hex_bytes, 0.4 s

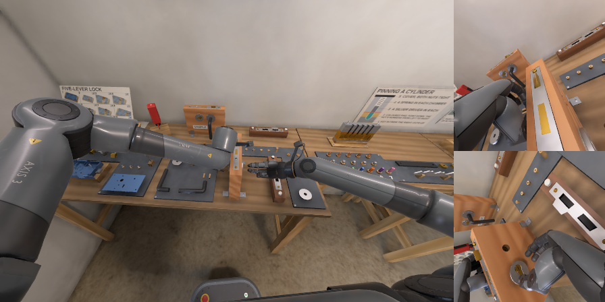R 105 493 397, -100 -2 5, 0 89 46, 38, tips 17 19 124, 26 74 124, 6 74 124, -13 40 66. L -14 492 471, -1 100 6, 20 6 -98, 0, tips 17 -35 107, 25 -54 109, 6 -45 63, -14 -43 56. Base. Camera 612, 0 71 70, 100 0 0

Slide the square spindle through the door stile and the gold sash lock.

80080080080080080098B800800800800800800800800800800800800836812803800800800FFF800800800800800800800800800800800800800800800
